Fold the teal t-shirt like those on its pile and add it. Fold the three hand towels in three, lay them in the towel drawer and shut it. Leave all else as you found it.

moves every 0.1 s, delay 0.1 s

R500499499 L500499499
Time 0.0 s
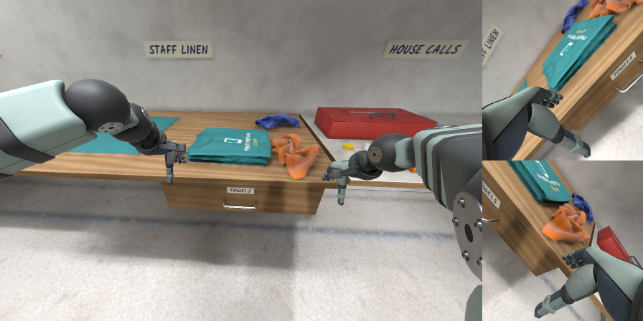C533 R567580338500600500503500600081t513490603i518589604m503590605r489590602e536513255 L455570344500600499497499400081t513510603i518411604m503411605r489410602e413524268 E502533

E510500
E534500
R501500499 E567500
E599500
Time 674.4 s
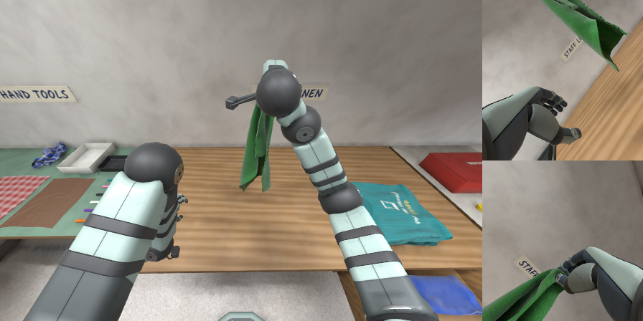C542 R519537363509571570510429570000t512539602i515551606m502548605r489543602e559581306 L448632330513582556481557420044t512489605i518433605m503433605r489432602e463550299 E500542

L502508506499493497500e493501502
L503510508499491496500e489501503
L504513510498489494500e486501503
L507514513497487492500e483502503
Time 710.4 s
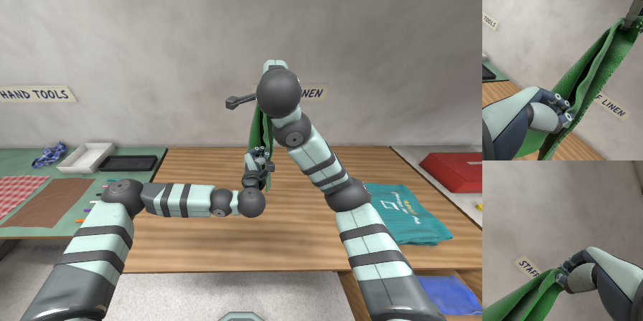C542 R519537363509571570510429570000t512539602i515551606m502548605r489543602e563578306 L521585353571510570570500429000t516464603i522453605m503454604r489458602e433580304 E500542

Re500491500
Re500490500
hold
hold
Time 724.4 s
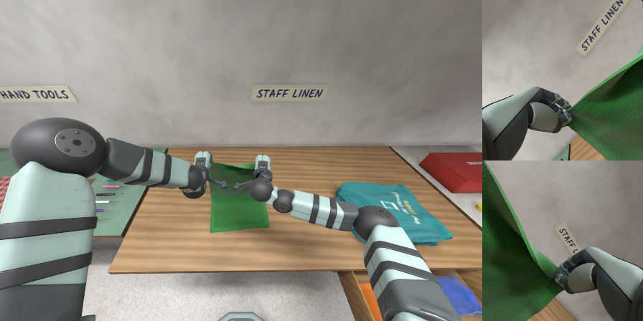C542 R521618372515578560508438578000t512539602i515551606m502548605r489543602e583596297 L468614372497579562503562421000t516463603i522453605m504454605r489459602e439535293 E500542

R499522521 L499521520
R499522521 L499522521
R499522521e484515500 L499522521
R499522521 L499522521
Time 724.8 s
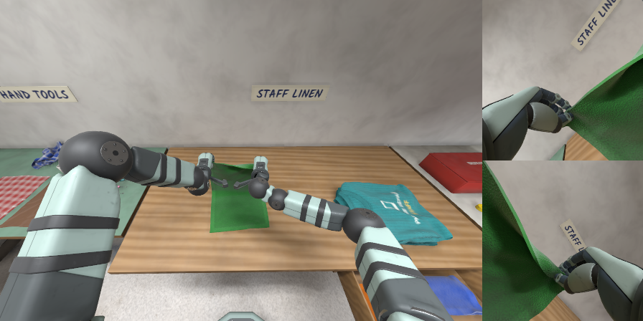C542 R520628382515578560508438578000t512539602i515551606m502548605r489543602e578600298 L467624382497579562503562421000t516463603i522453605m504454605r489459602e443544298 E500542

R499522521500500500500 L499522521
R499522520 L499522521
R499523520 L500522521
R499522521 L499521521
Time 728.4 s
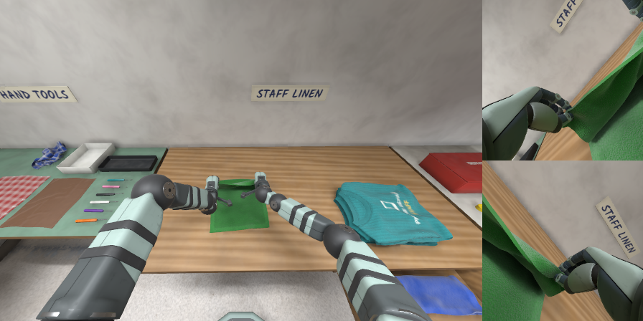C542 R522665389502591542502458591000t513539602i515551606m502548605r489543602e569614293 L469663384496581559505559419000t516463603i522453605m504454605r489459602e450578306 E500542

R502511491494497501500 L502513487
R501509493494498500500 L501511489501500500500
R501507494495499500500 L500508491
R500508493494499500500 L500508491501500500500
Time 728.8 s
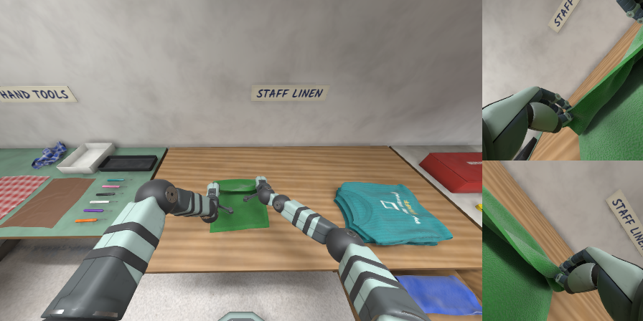C542 R523670386499594534499466594000t513539602i515551606m502548605r489543602e571616292 L470669378495581559506559420000t516463603i522453605m504454605r489459602e451582305 E500542

R501508493494499500500 L501509491502500500500
R500508494494499500500 L501509491
R501509494494499500500 L501508491501499500500
R500507494495499500500 L501507492
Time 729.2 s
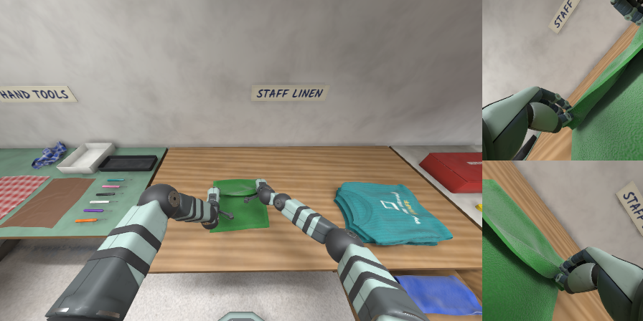C542 R523674383499597525498474597000t513539602i515551606m502548605r489543602e570617292 L470673375495579561506561421000t516463603i522453605m504454605r489459602e451586305 E500542

R500504495497499500500 L500505494501500500500
L500501497
hold
hold
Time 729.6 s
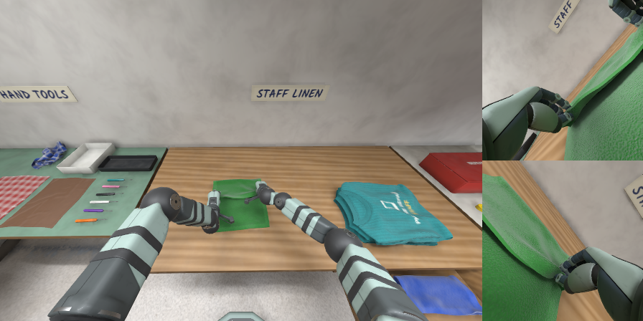C542 R523676382498598521496479598000t513539602i515551606m502548605r489543602e570617292 L470676373495579561506562421000t516463603i522453605m504454605r489459602e451588305 E500542

R500499498499500499500 L500500497499500500500
R500500496 L500500496
R500500495499500500500 L499500495499500500500
R501501494498500500500 L500500494499500500500
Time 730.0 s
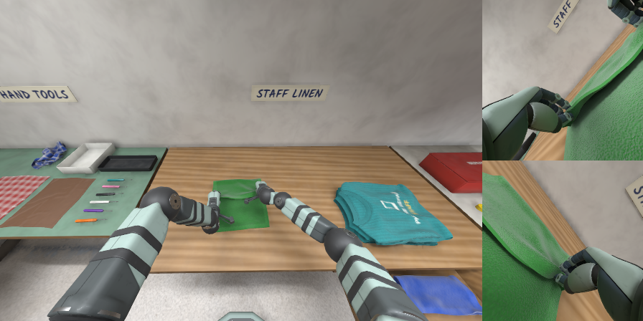C542 R523676381499598520496480598000t513539602i515551606m502548605r489543602e570617292 L470676372495579561506561421000t516463603i522453605m504454605r489459602e451588305 E500542

R501500494498500500500 L500500494498500500500
R500500494 L500500495
R500499496499500500500t502514493i501484494m501494498r500501500 L500499496498500499500t499483492i495512495m500506497r500499500
R500499497498500500500t501501500i502492498m501498500r500505500 L500499496497500499500t498496498i495506498m500501499r500495500
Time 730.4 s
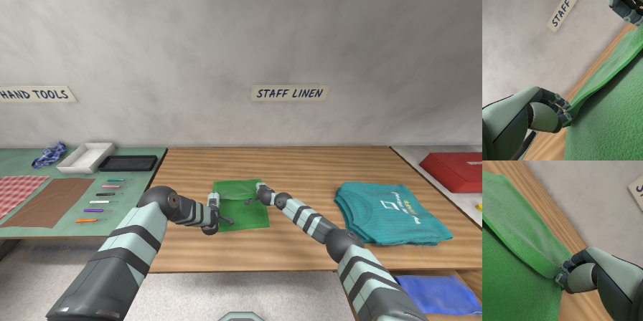C542 R523677379499598518496482598000t513539602i515551606m502548605r489543602e571617291 L470676370495581559506559419000t516463603i522453605m504454605r489459602e451587305 E500542

R500498498498500500500t500490502i502499499m501503500r500507500 L500498497497500500500t497508501i496497500m500496500r500494500
R500498497498500500500t499490503i501497499m501501500r500505500 L500498497498500500500t497507502i498499500m500499500r500494500
R500498497498500500500t499487502i500500499m501504500r500506500 L500498497498500500500t498510502i498496500m500496500r500493500
R500498498498500500500t499492501i500500499m500502500r500503500 L500498497497500500500t499505501i499497500m500498500r500496500
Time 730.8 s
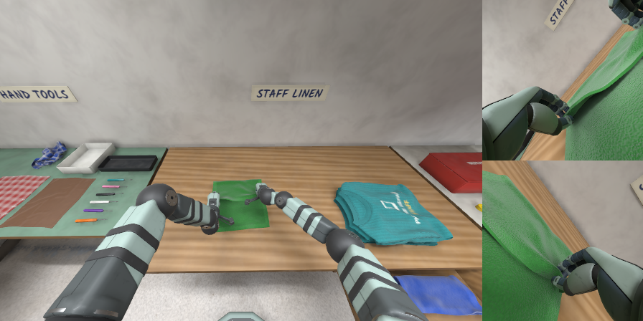C542 R523677378499599515496485599006t513532604i518551606m503550605r489549602e571617291 L471676369496583556506556417004t513468604i518452605m504451605r489453602e450585305 E500542

R500499498498500500500t500494500i500504499m500505500r500505500 L499498497497500500500t500505500i499495500m500495500r500494500
R499499497498500500500t500500499i500502500m500501500r500501500 L499499497497500500500t501500500i500499500m500499500r500499500
R499498497t500498500i500504501m500504500r500504500 L500498498497500500500t501503500i500497500m500497500r500497500
R500497497498500500500t500499500m500502500 L500498497497500499500t500501500i500499500m500499500r500499500
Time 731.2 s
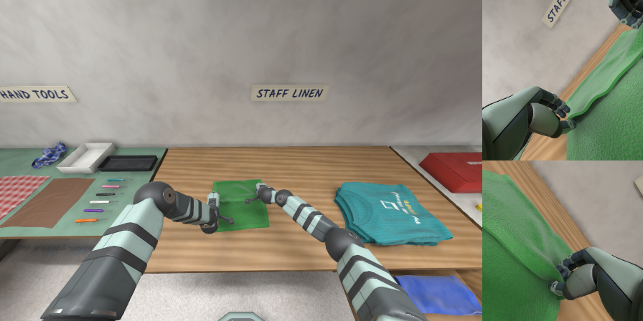C542 R523677377499599511496489599016t512524604i518553605m504553605r489553602e570616292 L470676368496586551506552415014t513474605i517447605m503448605r489447602e449582305 E500542

R501496494t500495500i500505500m500505500r500506500 L500497495495500499500t500504500i500496500m500495500r500495500
R500495491498500500500t500499500i500501500m500501500r500501500 L500496493493500499500t500501500i500499500m500499500r500499500
R501495489498500500500t500496500i500504500m500504500r500503500e502503498 L500495492493500500500t500504500i500496500m500496500r500496500
R501494489498500499500t500499500i500501500m500501500r500501500e502504497 L500495491493500500500t500501500i500499500m500499500r500499500
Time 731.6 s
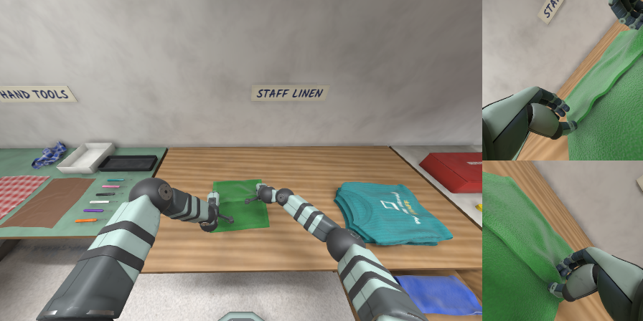C542 R523675375499600509496491600023t512521604i518557606m503557605r489558602e572617291 L471675366497590544507544411019t513477605i517445605m503445605r489444602e447578306 E500542

R501494488497500499500t500496500i500505500m500504500r500505500 L500495491492500499500t500504500i500496500m500496500r500496500
R501494490t500495500i500505500m500505500r500505500 L500496492492500499500t500507500i500494500m500494500r500494500e493491500
R500496494499500500500 L500497495t500506500m500494500e494497501
L500498497
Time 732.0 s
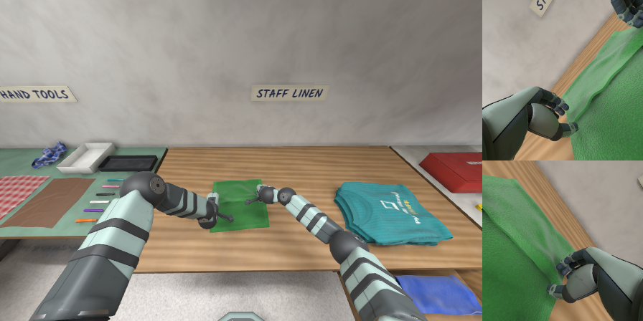C542 R524674371500600506496494600032t512517604i518562606m503562605r489563602e574618290 L471673363498594535507535406030t512482605i517439605m503439605r489439602e444575306 E500542

hold
R500499499
R501498497t500499500i500501500m500501500r500501500 L500499498499500500500t500501500i500499500
R501495487499499500500t500498500i500502500m500502500r500502500 L500495491495500500500t500503500i500497500m500498500r500497500
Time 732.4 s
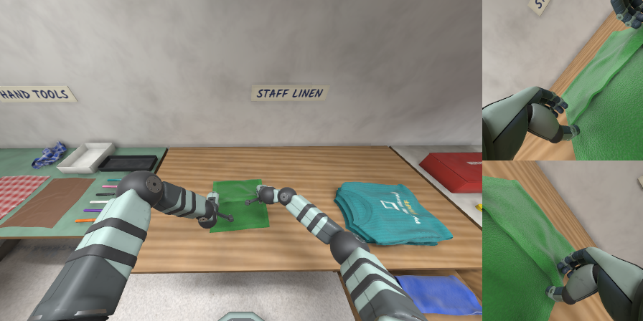C542 R524673371500600505496495600035t512515604i518563606m503564605r489564602e574618290 L471673363498594534507534406035t512484605i517437605m503437605r489437602e444574306 E500542

R502492477498499499500i500501500m500501500r500501500 L501491483492500500500t500501500i500499500m500499500r500499500
R502490472498499498500t501496500i500504500m500503500r500504500 L501489479490500499500t500504500i500497500m500496500r500496500
R502489472498500498500t501499500i499501500m500501500r500501500 L501489478489500499500t500501500i500499500m500499500r500499500
R502489473497500498500t500496500i499504500m500504500r500504500e507501496 L501489479489500499500t500504500i500496500m500496500r500496500
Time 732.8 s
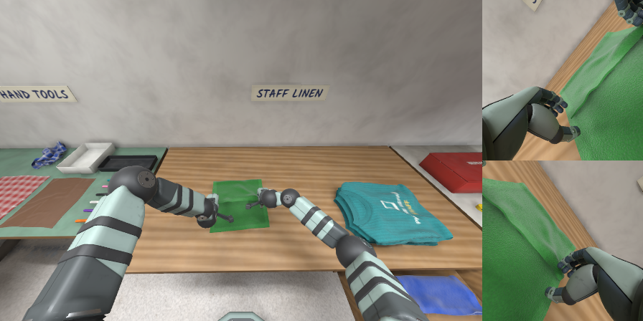C542 R524670362501600503495497600041t512513604i518566606m503566605r489566602e579620286 L471670356498597522507522403040t512487605i517435605m503434605r489434602e440567305 E500542

R503491473t500499500i500501500m500501500r500501500e507498498 L501491479489500499500t500501500i500499500m500499500r500499500
R503497472498499500500t500496500i500504500m500504500r500504500e512496497 L501498476490499499500t500504500i500496500m500496500r500496500
R503504469499499501500t500499500i500501500m500501500r500501500e515500493 L502505472492499500500t500501500i500499500m500499500r500499500
R503508469499500502500t500496500i500504500m500504500r500504500e515504488 L503508470493500500500t501504500i500496500m500496500r500496500
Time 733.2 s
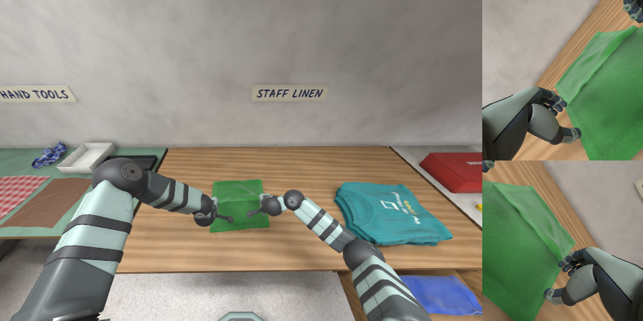C542 R526668352502600500495500600045t513511604i518568606m503568605r489569602e582619285 L472668347500600509508509401044t512489605i517432605m503432605r489432602e439563304 E500542

R503508470499500502500e513507486 L502507472494500500500
R502504481 L501504482496499500500t500503500
hold
hold
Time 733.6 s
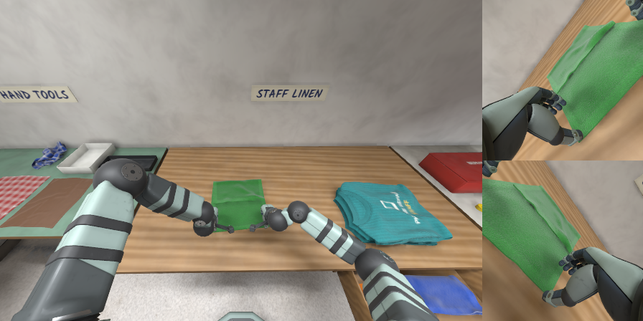C542 R527671341500600500494500600052t512507604i518572606m503572605r489572602e588621280 L472670336500600500509500400052t513493605i517429605m503428605r489428602e439564305 E500542

L499500500
hold
hold
hold
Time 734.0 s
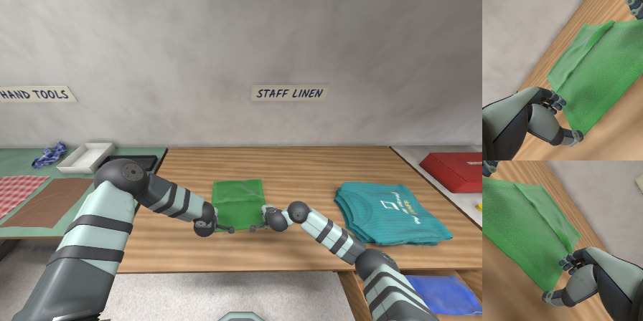C542 R527671341500600499494501600053t512507604i518572606m503572605r489572602e588621280 L472671336500600500509500400052t512493605i517429605m503428605r489428602e439564304 E500542

R499499499 L500498499
L500499499
hold
hold
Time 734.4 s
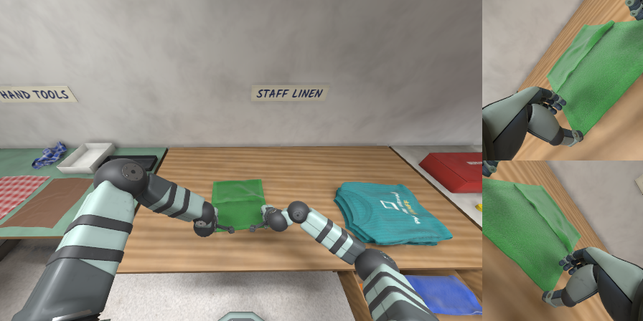C542 R527671341500600499494501600053t512507604i518572606m503572605r489572602e587621280 L473671336500600500509500400052t512493605i517429605m503428605r489428602e439564304 E500542

hold
R500499498 L500499498
R500499496 L500499496 B502500500
R500499494 L500499494 B505500500
R500500492 L500499492 B507500500
R500500491 L500500491 B509500500
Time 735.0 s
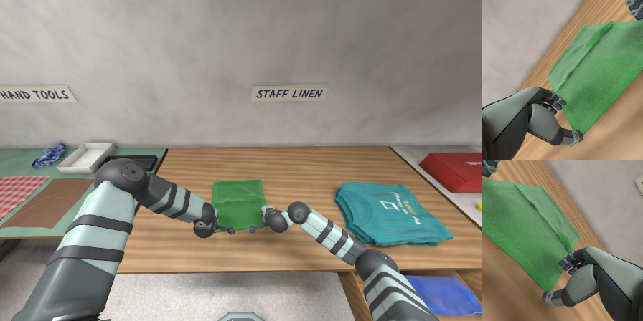C542 R527671340500600500494500600053t512507604i518572606m503572605r489572602e588622281 L473670335500600500509500400052t512493605i517429605m503428605r489428602e439564305 E500542

R499499488 L499500488 B511500500
R499499486 L499500486 B513500500
R500500485 L500500485 B514500500
R500500485e502506493 L500500484 B515500500
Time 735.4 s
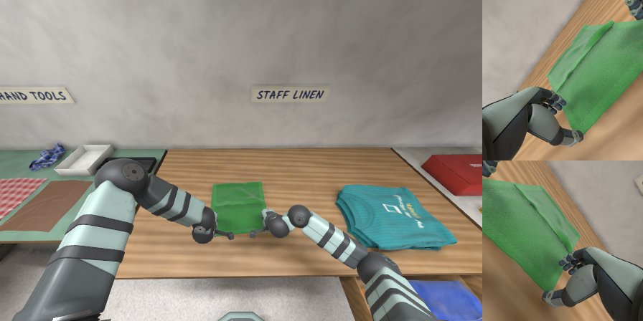C542 R527671335500600500494500600053t512507604i518572606m503572605r489572602e589623279 L472670331500600500509500400052t512493605i517429605m503428605r489428602e440564305 E500542

R500499484e500507492 L500499484 B516500500
R499499483e500507494 L500499483 B516500500
R499499484e500506496 L500500483 B515500500
R500499484e499506495 L500500484 B514500500
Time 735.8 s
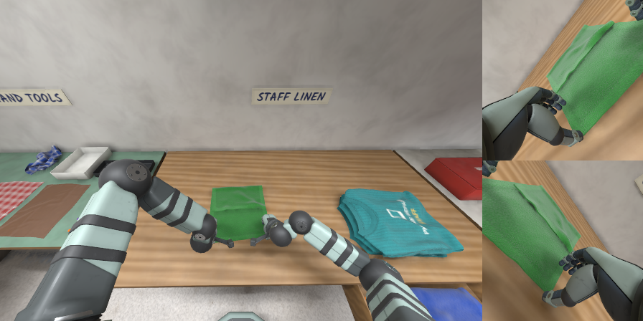C542 R527671328500600500494500600053t512507604i518572606m503572605r489572602e589626275 L473670323500600500509500400052t512493605i517429605m503428605r489428602e442565306 E500542

R500498485e498505495 L500499485 B514500500
R499499486e498505496 L499499486 B513500500
R499499489e497506498 L499500489 B511500500
R499499490 L500500490 B509500499
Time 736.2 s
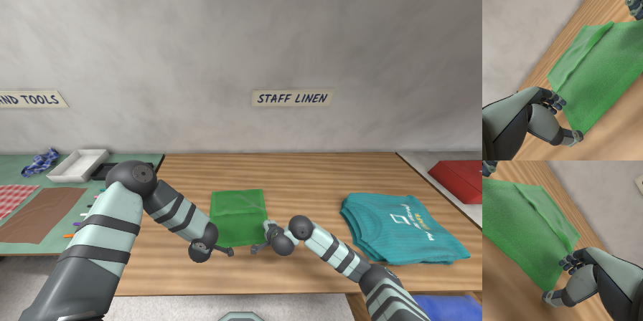C542 R527671323500600500494500600053t512507604i518572606m503572605r489572602e588628273 L473670318500600500509500400052t512493605i517429605m503428605r489428602e443566305 E500542

R500499492 L500499492 B507500499
R500499494 L500499494 B504500500
hold
hold
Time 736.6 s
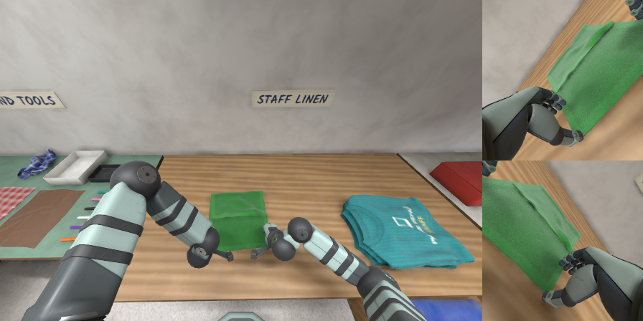C542 R527671319500600499494501600053t512507604i518572606m503572605r489572602e587629272 L472670315500600500509500400052t512493605i517429605m503428605r489428602e445566305 E500542

hold
hold
L500500499
hold
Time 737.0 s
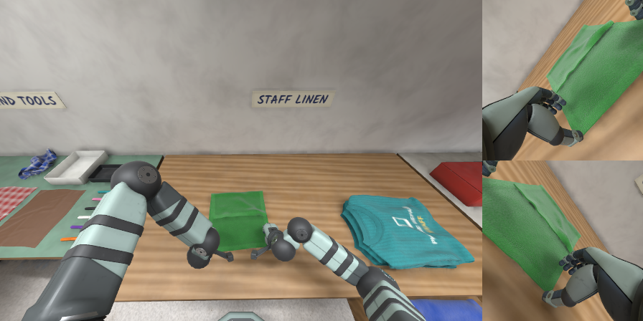C542 R527671320500600499494501600053t512507604i518572606m503572605r489572602e587629272 L473670315500600500509500400052t512493605i517429605m503428605r489428602e445566306 E500542

hold
R498505499e509493502 L500506498
R498511500e517486503 L500513498
R499514501e518484503 L500517498
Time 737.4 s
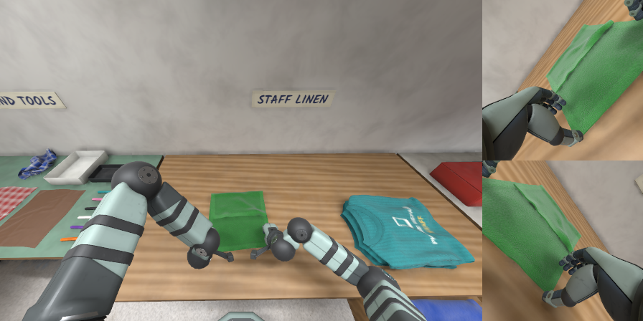C542 R526672320500600499494501600053t512507604i518572606m503572605r489572602e588628272 L473671315500600500509500400052t512493605i517429605m503428605r489428602e446567306 E500542

R499513501501500500500e513487503 L499516498
R499509500 L500511498
R499505499 L499506498
R499503499 L499503498
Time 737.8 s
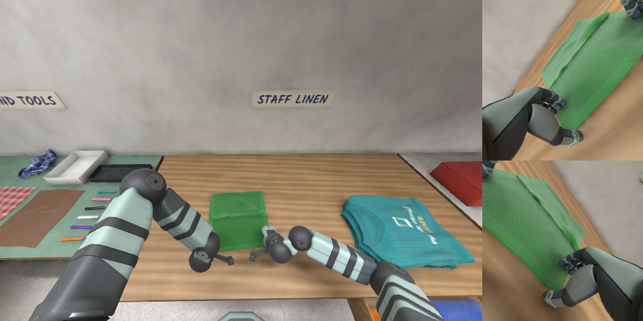C542 R526678320500600500494500600053t512507604i518572606m503572605r489572602e594623273 L473678314500600500509500400052t512493605i517429605m503428605r489428602e446573306 E500542

R500502499 L500503499
R500503499 L500503499
R500503499 L500503499
R500502499
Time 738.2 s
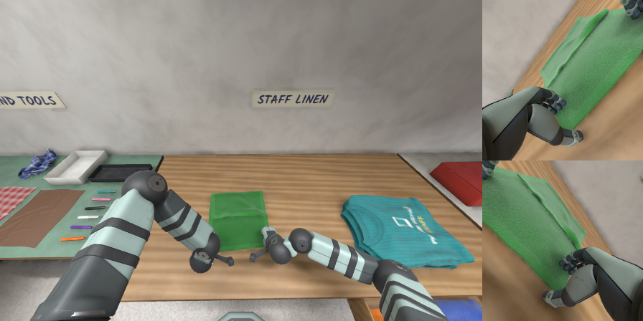C542 R526679320500600500494500600053t512507604i518572606m503572605r489572602e595622274 L473679315500600500509500400052t512493605i517429605m503428605r489428602e446574306 E500542

Li500499500
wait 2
Rt500502500i500498500m500498500r500498500 Lt500501500i500501500r500502500
Rt500506500m500499500r500495500 Lt500495500i500503500m500502500r500506500
Rt500502500i500499500r500499500 Lt500500499i500501500m500501500r500501500
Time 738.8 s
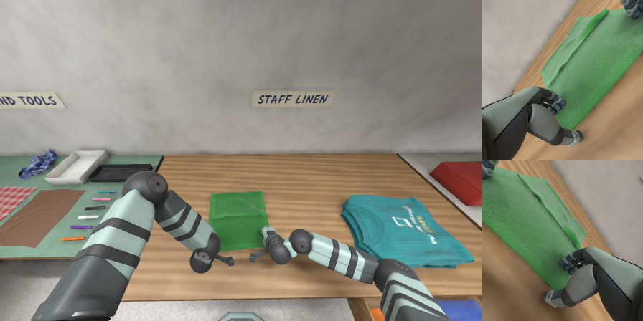C542 R526679321500600501494499600052t512507604i518572606m503572605r489572602e595621275 L473680315500600501509501400052t512493605i517429605m503428605r489428602e447575307 E500542

Rt500502500r500499500 Lt500498500i500502500r500501500
Rt501508499i500495499m500497500r500496500 Lt501491499i500507500m500504500r500503500
Rt500501500i500497500r500498500 Lt500497500i500503500m500503500r500501500
Rt500504500m500498500r500497500 Lt500494499i500504500r500503500
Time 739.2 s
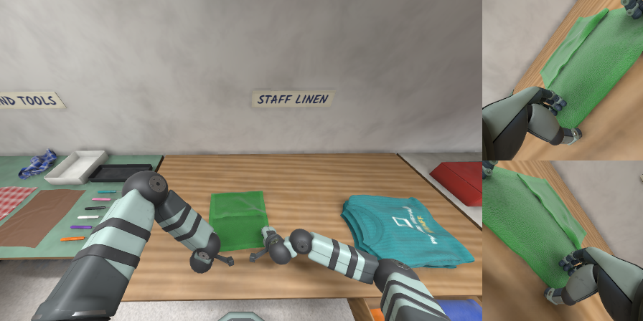C542 R526679321500600501494499600044t513514604i518569605m503570605r489568602e595621274 L473680315500600501509501400043t513487604i517432605m503431605r489432602e447575306 E500542

Rt500497500i500498500m500498500r500501500 Lt500503500i501500500m500501501r500499500
Rt500499500i500496500m500497501r500499500 Lt500501500i500502500m500503501r500501500
Rt500502500i500498500m500499501r500497500 Lt500497500m500501500r500503500
Rt500512499i500494500m500498500 Lt500489499i500506500m500502500r500504500
Rt501519496i500490499m500496499r500497500 Lt501483497i500510499m500504499r500504500
Rt502526492i500484497m500492498r500497500 Lt502477494i500515498m500508499r500503500
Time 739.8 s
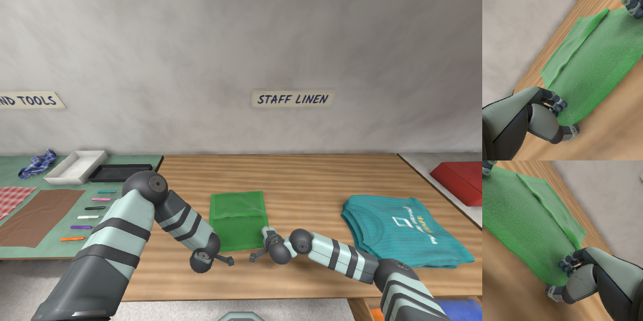C542 R526679321500600501494499600035t513519604i518566605m503568605r489564602e595621274 L473680315500600501509501400035t513481604i518435605m503432605r489436602e447574306 E500542

Rt502517495m500492499r500496500 Lt501483495m500508499r500504500
R499501498t501508498m500494500r500495500 Lt501490497i500509498m500506499r500505500
Rt499498502i500497500r500494500 Lt500500501i500505499m500503500r500506500
Rt499495503i500499501r500495500 Lt500505503i500503500m500501501r500505500
